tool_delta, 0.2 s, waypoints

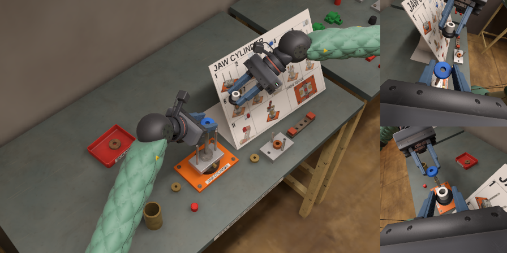R 113 958 846, -75 54 -37, -44 0 90, 37. L 28 975 769, 62 55 57, 67 1 -74, 38. Base. Camera 2060, -1 79 61, 100 2 0

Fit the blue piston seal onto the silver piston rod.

R500500500500500500491 L498499500500500500462 B500500500
